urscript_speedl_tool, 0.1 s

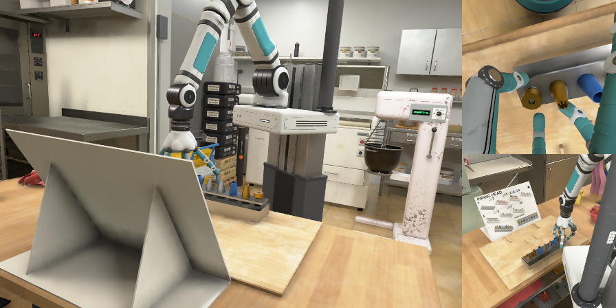R -147 276 984, 0 100 0, -8 0 -100, 55, tips 0 -36 147, 113 -37 129, 21 28 146, -20 28 146, -112 -36 130. Base. Camera 361, 1 19 98, 100 -6 0

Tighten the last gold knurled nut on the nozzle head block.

speedl(in_tool([-0.017, -0.014, -0.002, 0.09, 0.36, 0.00]), a=5)
rq_move(174)
set_thumb([0.000, 0.043, 0.002])
set_index([0.000, 0.000, 0.000])
set_middle([-0.017, -0.018, 0.011])
set_ring([0.023, -0.025, 0.011])
set_little([0.011, 0.006, 0.014])
set_base([0.000, 0.000, 0.00])
